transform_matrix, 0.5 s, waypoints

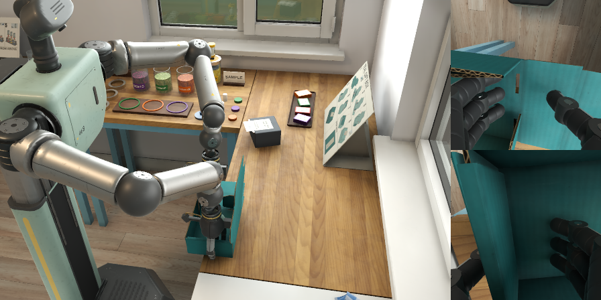R 509 -88 819, 0 4 -100, -1 100 4, 53, tips 0 -36 145, 23 35 147, 0 35 147, -23 35 147. L 458 116 836, 0 -17 -99, -1 99 -17, 46, tips 0 33 145, 23 -34 147, 0 -31 147, -23 -31 146. Base. Camera 742 -1016 1913, -16 79 -60, 98 17 -3
right matrix: -1.000 -0.010 0.000 0.509 -0.010 0.999 0.039 -0.088 -0.001 0.039 -0.999 0.819; gripper: 0.053; thumb: 0.000 -0.036 0.145; index: 0.023 0.035 0.147; middle: 0.000 0.035 0.147; ring: -0.023 0.035 0.147
left matrix: -1.000 -0.015 -0.005 0.458 -0.014 0.985 -0.170 0.116 0.007 -0.170 -0.985 0.836; gripper: 0.046; thumb: 0.000 0.033 0.145; index: 0.023 -0.034 0.147; middle: 0.000 -0.031 0.147; ring: -0.023 -0.031 0.146
base: 0.000 0.000 0.000

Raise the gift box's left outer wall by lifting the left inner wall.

right matrix: -1.000 -0.003 -0.005 0.508 -0.003 1.000 0.009 -0.089 0.005 0.009 -1.000 0.810; gripper: 0.052; index: 0.023 0.038 0.147; middle: 0.000 0.033 0.147; ring: -0.023 0.041 0.148
left matrix: -0.983 0.033 0.183 0.421 -0.009 0.974 -0.224 0.222 -0.185 -0.222 -0.957 0.842; thumb: 0.000 0.032 0.145; index: 0.023 -0.031 0.147
